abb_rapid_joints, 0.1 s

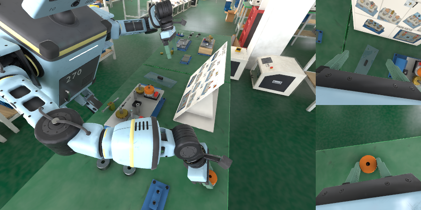R joints 111 19 -84 45 -111 56 24, 792 -213 27, 53 6 -85, 11 -99 -1, 46. L joints 107 63 -51 121 -97 105 53, 480 320 197, 31 0 -95, 1 -100 0, 110. Torso joints 350. Base. Camera 683 -446 533, -25 68 -69, 93 36 2
T_ROB_R: MoveAbsJ [111.4,19.2,-83.6,45.3,-111.0,55.8,24.0], vmax, fine, tool0;
T_ROB_R: g_MoveTo 45.8;
T_ROB_L: MoveAbsJ [107.0,62.9,-51.1,121.3,-97.4,105.5,53.3], vmax, fine, tool0;
T_ROB_L: g_MoveTo 110.0;
Set_torso [349.5];
Set_base [0.0,0.0,0.0];

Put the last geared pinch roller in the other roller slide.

T_ROB_R: MoveAbsJ [111.8,20.5,-83.7,48.1,-111.2,56.6,24.9], vmax, fine, tool0;
T_ROB_R: g_MoveTo 31.7;
Set_base [0.2,0.0,0.0];
